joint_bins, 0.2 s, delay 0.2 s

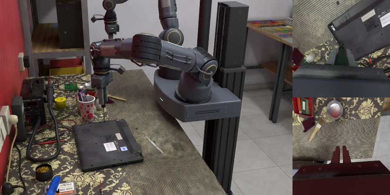R joints 0 3 -23 111 -20 59 -13, 341 -378 233, 0 0 -100, 0 -100 0, 8. L joints 23 59 60 103 -70 76 -146, 446 88 127, 0 0 -100, 54 84 0, 26. Torso joints 498. Base. Camera 588 1452 747, -22 -89 -41, -97 23 1

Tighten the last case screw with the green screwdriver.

128 128 128 128 128 128 128 20 128 128 128 128 128 128 128 0 128 128 128 128
